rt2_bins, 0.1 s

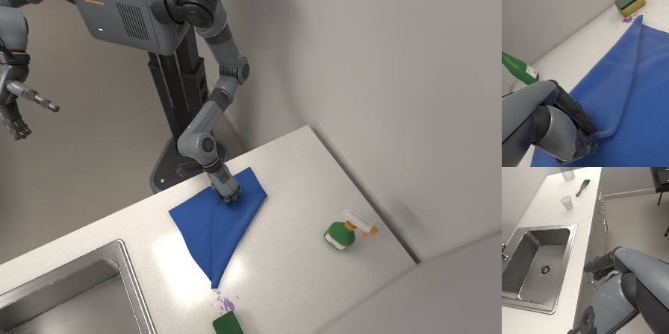R 476 -66 1264, 33 69 -65, 61 -68 -41, 96, tips 17 -13 122, 29 106 124, 6 107 125, -18 107 121. L 412 392 936, 1 2 -100, -46 -89 -3, 3, tips 17 -34 124, 24 -54 126, 6 -54 125, -13 -53 121. Camera 781 560 1890, -47 -11 -88, -28 96 3

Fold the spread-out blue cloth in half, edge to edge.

0 128 128 128 128 128 128 0 128 128 128 128 128 128 128 128 128 128 128 128 128 129 128 128 128 128 255 128 127 127 128 128 128 128 129 127 128 129 128
